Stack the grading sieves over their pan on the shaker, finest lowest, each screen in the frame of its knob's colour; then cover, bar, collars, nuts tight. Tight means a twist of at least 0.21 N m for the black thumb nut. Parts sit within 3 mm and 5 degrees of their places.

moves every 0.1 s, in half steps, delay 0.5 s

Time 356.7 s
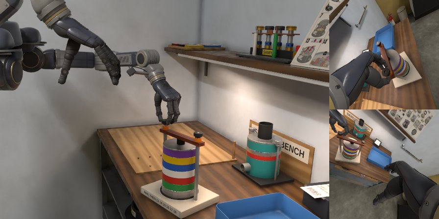C514 R456528441500600500599500516096t515488623i521606624m504606625r487607622l472604602e375524410 L501578537500600501426500567031t515477624i524431625m506430625r490459558l478460552e435533617

L498498501500400500500r500500502
L496500501500400500500r500500502l500500502e505502392
L496500501500404500500
L496500501501420502500l501500501
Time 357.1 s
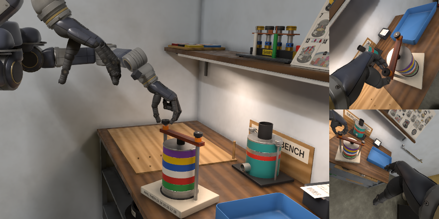C514 R456528441500600500599500516096t515488623i521606624m504606625r487607622l472604602e375524410 L501578537500600501400500497032t515477624i524430625m506430625r490460563l478461557e439526605

L496502501501434502500
L497500503500442500500
L495500504500462500500
L494500505500486500500
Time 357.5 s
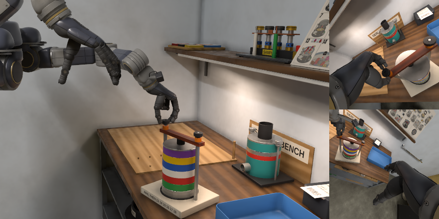C514 R456528441500600500599500516096t515488623i521606624m504606625r487607622l472604602e375524410 L501578537500600500423500436032t515477624i524430625m506430625r490460565l478461558e440525588

hold
L497498503500500500500
L497498503
hold
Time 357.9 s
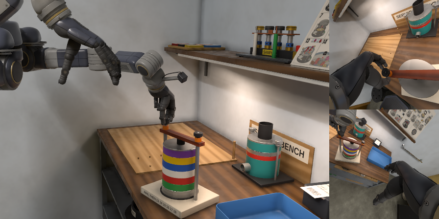C514 R456528441500600500599500516096t515488623i521606624m504606625r487607622l472604602e375524410 L502578537500600500467500406032t515477624i524430625m506430625r490460566l479461559e437527567

Lt500498500i500501500m500502500
L497498503500502500500t500490500i500510500m500510500
L497498503500506500500t501494499i499502500m500503499
L495500504499512498500t502484495i498506498m500507497r500499498l500500498
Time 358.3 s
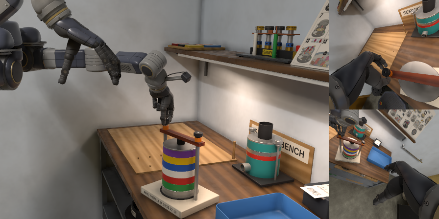C514 R456528441500600500599500516096t515488623i521606624m504606625r487607622l472604602e375524410 L501578537499600500474500404032t515477624i524430625m506430625r490460566l479461559e436528564

L496500501499520498500t503473489i498511496m500512494r500500497
L497498503500540500500t503470487i498515495m499515493r500500497l501500497e513490557
L498498504500562500500t502470488i498516495m499517493r500500497
L498498504500578500500r500500497l501499498
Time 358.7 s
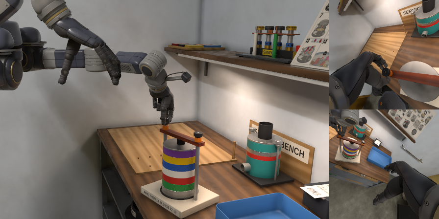C514 R456528441500600500599500516096t515488623i521606624m504606625r487607622l472604602e375524410 L501578537499600500473500404026t515474624i524433625m506432626r490460566l479461559e436528564

L498496504498588501500r500500497l500500498e506492601
L498498504498594501500t501470487m500515494r500500497l500500498
L498498504500596500500e490498601
L497498503499596498500t500469487r500499497l500499498
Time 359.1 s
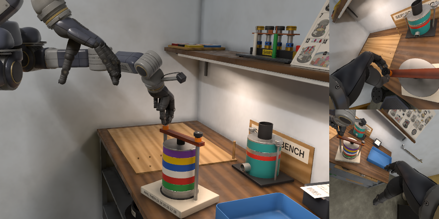C514 R456528441500600500599500516096t515488623i521606624m504606625r487607622l472604602e375524410 L501578537500600500456500410020t517469623i523434625m506433625r490460563l479461557e439527573

L497498503499596498500e482514582
L498498504498594501500
L500498503498590501500t500470487r499499499l500499499e485522548
L500498503499586498500
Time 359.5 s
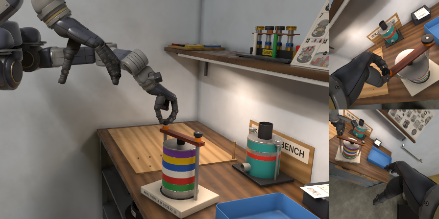C514 R456528441500600500599500516096t515488623i521606624m504606625r487607622l472604602e375524410 L501578537499600501411500455020t517470624i523435624m505435624r490460560l479460554e440526595

L500498503499582498500e496530511
L500498503498580501500t500470487r500499499l500499499
L500498503498582501500
L500498503498586501500
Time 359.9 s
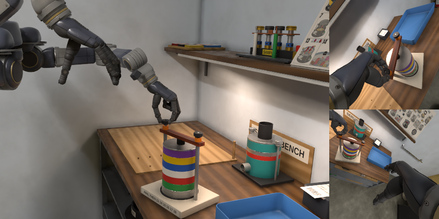C514 R456528441500600500599500516096t515488623i521606624m504606625r487607622l472604602e375524410 L501578537500600501403499526020t516470624i523435625m505434625r490459557l479460552e436528613

L498498501499582498500
L500498500499572498500
L500498500500566500500t499470487i498514495r500499500
L500498500500554503500
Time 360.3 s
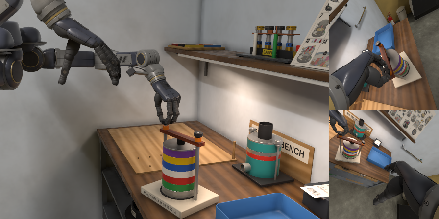C514 R456528441500600500599500516096t515488623i521606624m504606625r487607622l472604602e375524410 L501578537500600501438499578020t516470623i523435625m505434625r490458556l478458551e435534617

L497498500500528503500
L497498500500508500500
hold
hold
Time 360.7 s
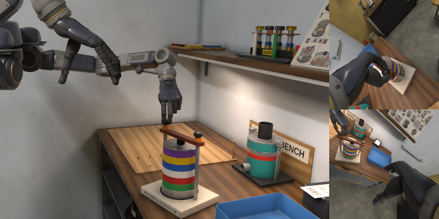C514 R456528441500600500599500516096t515488623i521606624m504606625r487607622l472604602e375524410 L501578538501600500499500600020t516470623i523435625m505434625r490458556l478458551e439537600

L497498500500494500500t498481494i499509498m501510497
L499498498500484500500t500497499i500501499m500502499e499502521
L500498500501462502500t500501500i500499500m500499500
L498498501500440500500t500502500i500497500m499498500
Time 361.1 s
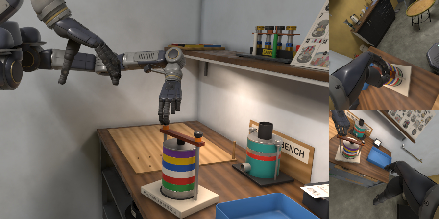C514 R456528441500600500599500516096t515488623i521606624m504606625r487607622l472604602e375524410 L501578538500600500518500598020t516470623i523435625m505434625r490457556l478458551e440535594

L497498503500428500500t500502500i499496500m499496500e482508579
L496498501500422500500m500498500
L494498499500416500500i500499500
L494498499497416500500i500502500e491470533
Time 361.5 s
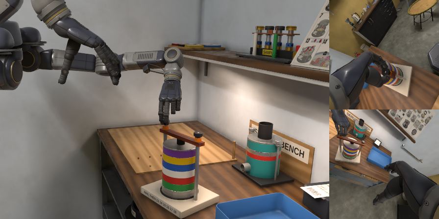C514 R456528441500600500599500516096t515488623i521606624m504606625r487607622l472604602e375524410 L501578537500600500510500600022t516472624i524435625m505434625r490457556l478458551e439536600

L494498499497420500500
L496498501500420500500t500502500i500501500r500501501l500501501
L497500500500416500500r500501502
L497498500498414501500
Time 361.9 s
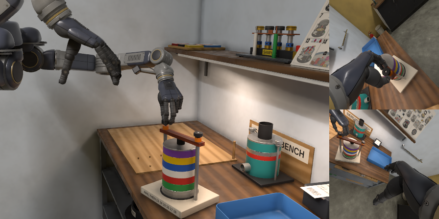C514 R456528441500600500599500516096t515488623i521606624m504606625r487607622l472604602e375524410 L502578538500600501463499593028t516474624i523431625m505431625r490457556l478458551e436537612

L498498501498408501500i500499500m501499500r500502503l501502503
L498498501500402500500r500503504l501502503
L498498501502400499500i500498500l501502503e518486405
L498498501500400500500t499501500r500500502l500500504
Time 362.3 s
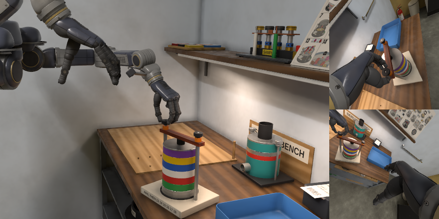C514 R456528441500600500599500516096t515488623i521606624m504606625r487607622l472604602e375524410 L501578537500600501412500547028t516475624i523432625m505431625r490458556l478458551e436527615

L497498500500400500500r500500502
L496500501501406502500r500500502l500499503e498510385
L494500502501420502500r500500502
L496500501500434500500r500500502l501500501
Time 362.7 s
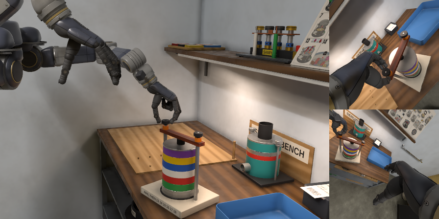C514 R456528441500600500599500516096t515488623i521606624m504606625r487607622l472604602e375524410 L501578537500600500401500488030t516476624i523431625m506430625r490460560l478460554e438525605

L497502503500442500500r500500502
L495500504500460500500
Lr500499501l500501501
hold
